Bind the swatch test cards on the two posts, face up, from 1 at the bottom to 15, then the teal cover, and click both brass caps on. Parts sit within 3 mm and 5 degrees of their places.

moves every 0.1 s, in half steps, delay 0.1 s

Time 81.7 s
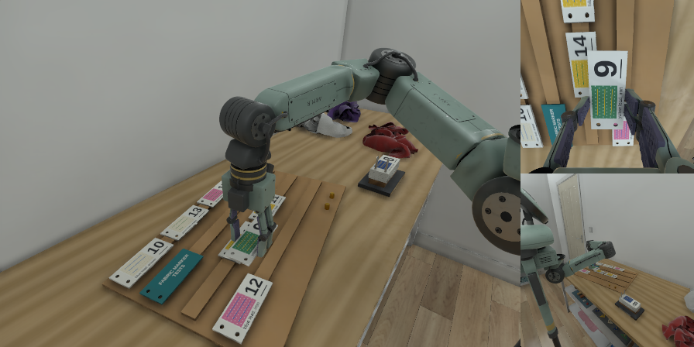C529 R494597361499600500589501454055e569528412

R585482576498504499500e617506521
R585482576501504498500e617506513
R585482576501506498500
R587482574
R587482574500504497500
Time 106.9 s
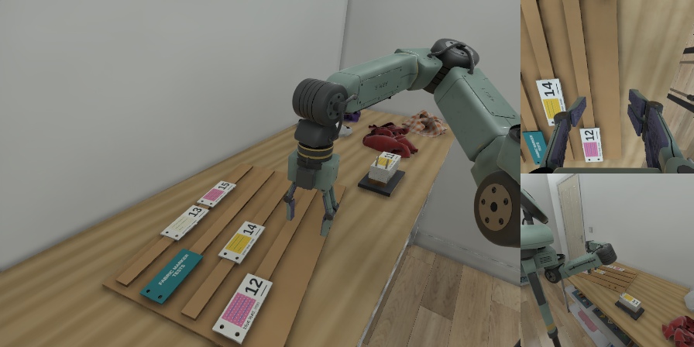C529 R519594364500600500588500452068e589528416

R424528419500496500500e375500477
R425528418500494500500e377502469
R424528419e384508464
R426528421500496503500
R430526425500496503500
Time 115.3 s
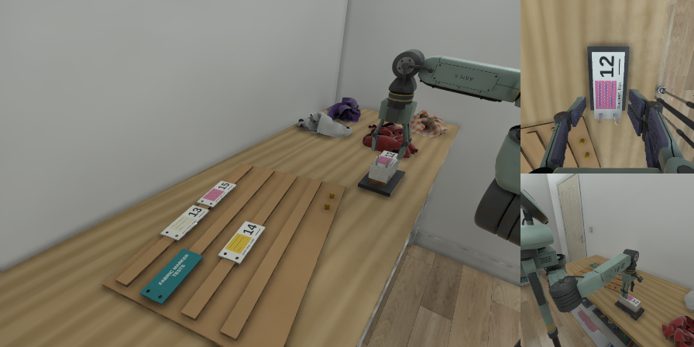C529 R594587448500600501579501439068e662540390

R409486465
R398512460499496502500
R398518460499496502500
R396520459499494502500
R393520459500494500500
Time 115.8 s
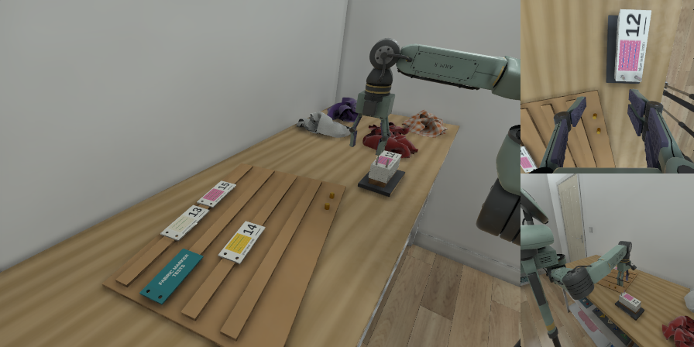C529 R570583438500600501581501442068e649535401

R396520459
R393518459500496500500
R395520460499496502500
R396518461499494502500e418504540
R398520460e413506537
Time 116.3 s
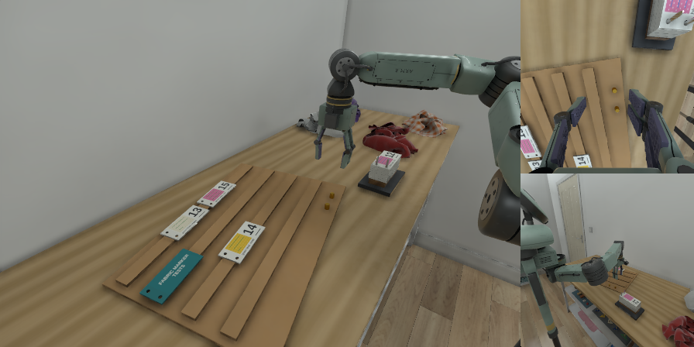C529 R543588428500600500583500445068e629533412

R398518460502496501500e410504531
R398520460502496501500
R398518460499494502500
R399518458499494502500
R396518459
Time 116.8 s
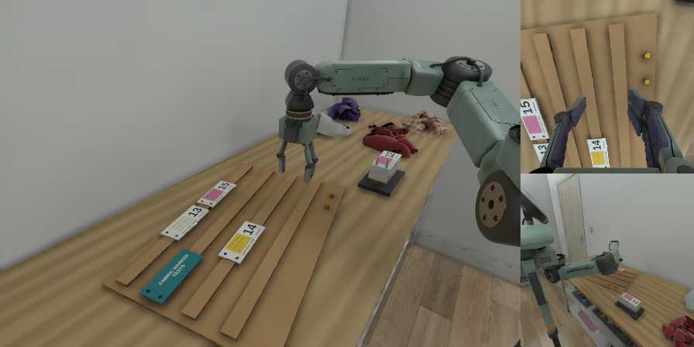C529 R516592417501600500586499449068e604534418

R396520459502496501500
R399520461502496501500
R398520460502494501500
R395518460
R395518460499496502500
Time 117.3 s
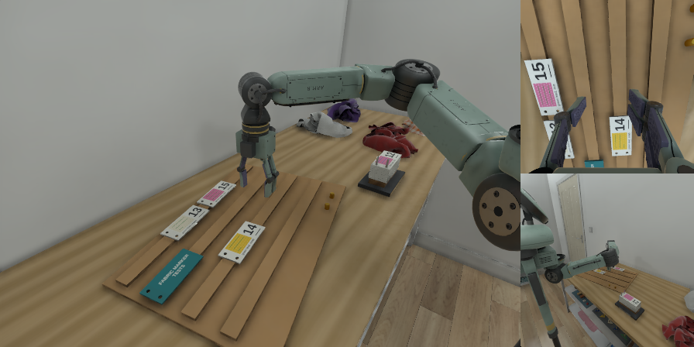C529 R492597408501600500588500452068e582535418

R398520460499496502500
R398520460500494503500
R396520459
R398518460502496501500
R403518462502496501500
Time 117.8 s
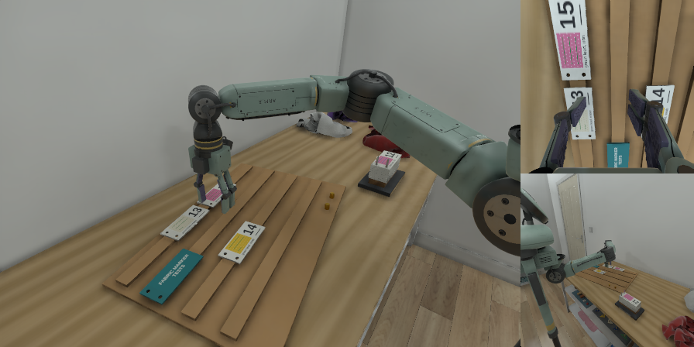C529 R466602397500600500589500455068e555540410

R423514471502496501500
R446510480
R472504492
hold
hold
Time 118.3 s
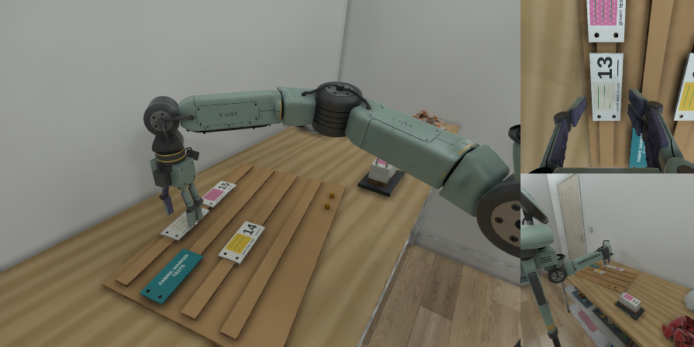C529 R448605390501600500590500457068e538544399

hold
R500516500499498502500
R500532500
R502534501
R500522500500500500481
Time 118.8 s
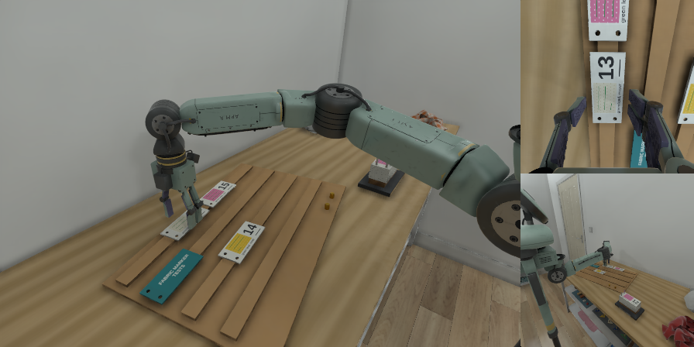C529 R448609390500600500591500458068e538546400

hold
R500504500
hold
hold
hold
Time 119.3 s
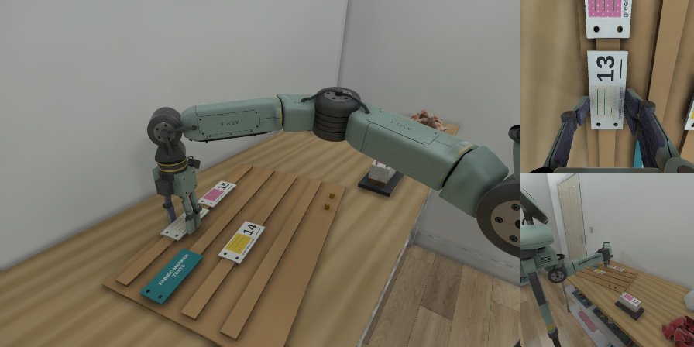C529 R448611390500600500591500458056e538546400

hold
R500502500500500500491
hold
hold
R503474503
R513450506
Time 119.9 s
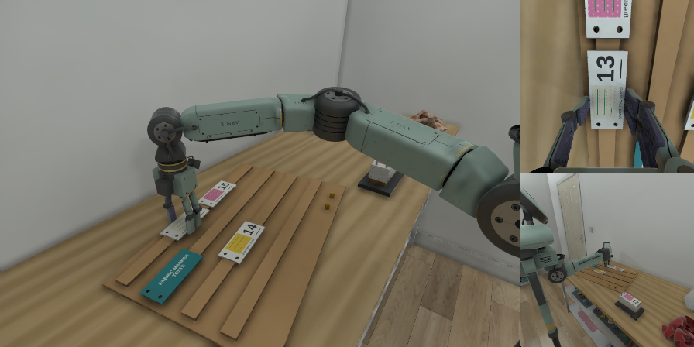C529 R449611390500600500591500458055e539546400

R545440518500502500500e545472528
R579452531500504500500
R601466542500506500500
R605476543498504499500
R607480544498504499500
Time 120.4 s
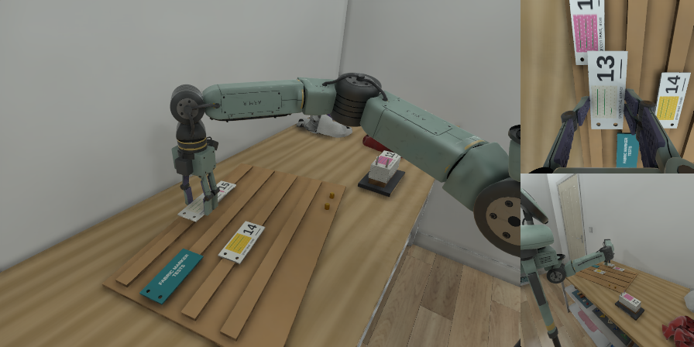C529 R465599397499600501590501455055e558538411

R610480544498506496500
R610480544
R608478543498504499500
R610480544498506499500
R610480544498506499500e610494510
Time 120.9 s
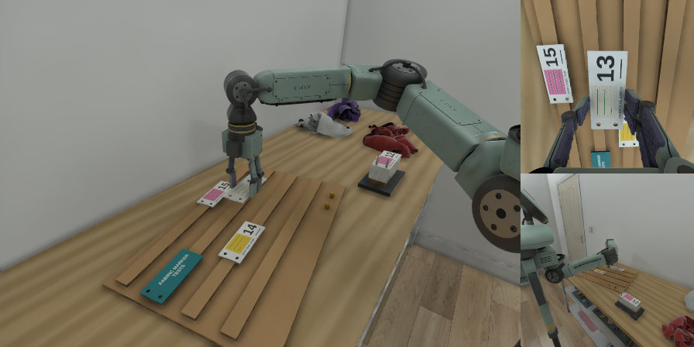C529 R492594408499600500588501452055e586534418

R607480544
R609480545498504499500
R611480545501506498500
R608480543500506500500
R610480544498504499500
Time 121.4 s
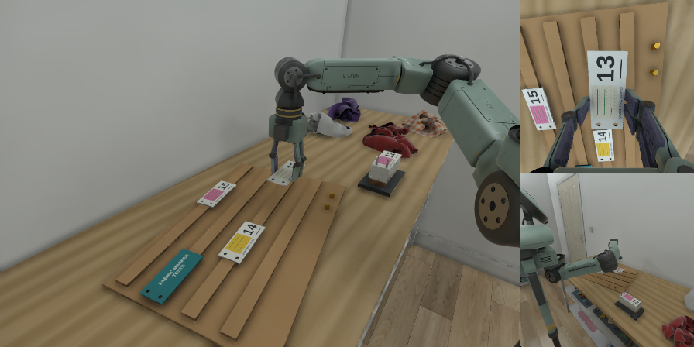C529 R520589419499600501585501448055e614532416

R607480544498504499500
R607480544500504497500e591506470
R608480543501506498500
R608484543
R610488544498504499500
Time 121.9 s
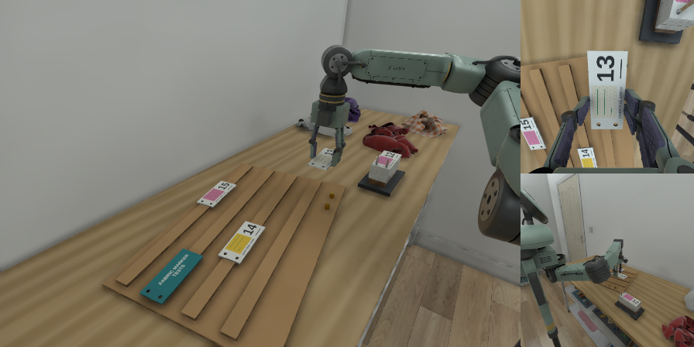C529 R548584430499600500583501445055e638533407

R607492544498504499500
R607496544500506500500
R609502545501506498500
R608506543500506497500e555520460
R610512544
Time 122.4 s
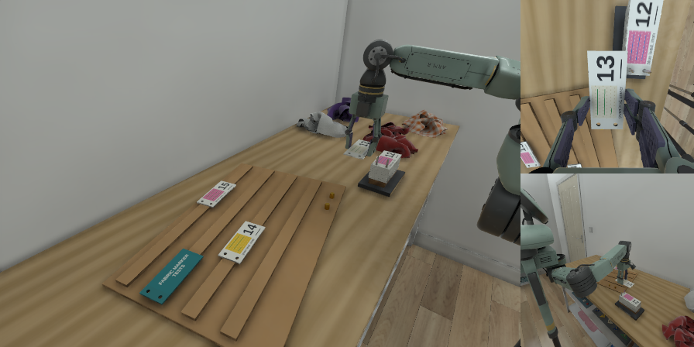C529 R576582442500600500581500441055e655537396

R600514540500504500500
R581514532501504498500
R556510521
R526504512
R509502505
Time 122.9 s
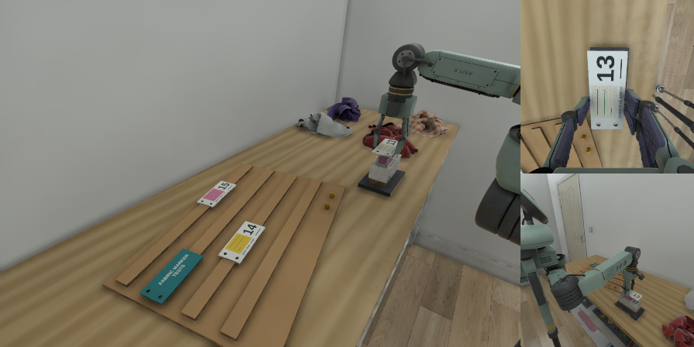C529 R596585449500600500579500439055e662540390

R500500500
hold
hold
R495502493
R490506487
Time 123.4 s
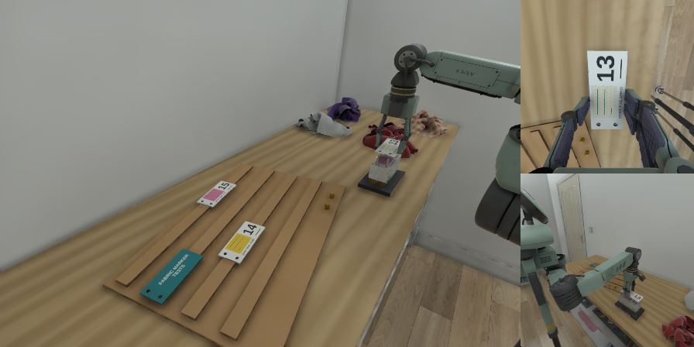C529 R597585450500600500579500439055e662540390

R492512488
R497518495
R500524500
R499526502
R499528502
